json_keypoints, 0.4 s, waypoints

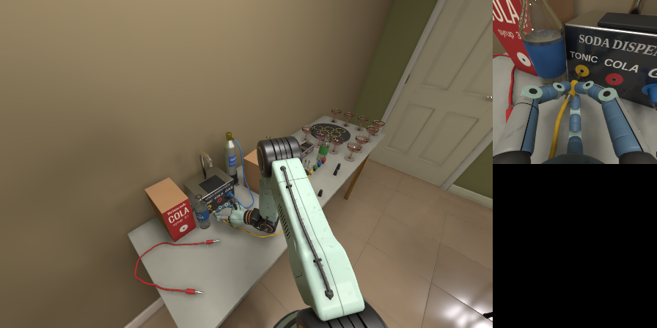R 546 -77 56, 83 46 -31, 29 -84 -47, 11, tips 0 -15 145, 8 3 146, -13 9 146. Base. Head -38 38. Camera 38 157 771, 62 -49 -62, -62 -79 0
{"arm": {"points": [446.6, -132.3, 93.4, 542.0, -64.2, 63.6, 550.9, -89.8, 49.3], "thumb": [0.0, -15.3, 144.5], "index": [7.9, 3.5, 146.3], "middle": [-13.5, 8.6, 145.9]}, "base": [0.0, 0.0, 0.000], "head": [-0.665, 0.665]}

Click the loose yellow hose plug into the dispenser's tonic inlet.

{"arm": {"points": [456.4, -127.1, 92.9, 555.8, -66.9, 61.6, 561.1, -83.8, 52.1], "thumb": [-1.0, -10.2, 142.1], "index": [5.9, 2.5, 145.3], "middle": [-8.9, 1.1, 142.7]}, "base": [0.0, -0.1, 0.000]}
